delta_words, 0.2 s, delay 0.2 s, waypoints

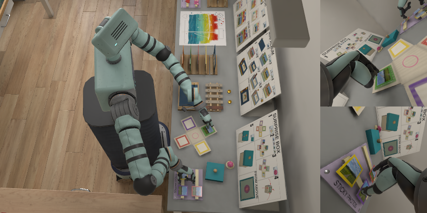R 41 1564 406, -3 85 -53, 100 0 -6, 39, tips 12 4 105, 13 74 105, 5 37 62. L 172 1567 706, 23 91 -34, -53 41 74, 0, tips 18 -37 68, 14 -40 104, 5 -37 62. Base. Camera 1603, -5 88 47, 100 6 0

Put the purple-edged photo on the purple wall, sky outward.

R down 10 tipaway 1 open 1t500500500i500500500m500500500 L right 1 down 5 away 1 tipaway 0t500500500i500500500m500500500 B500500500
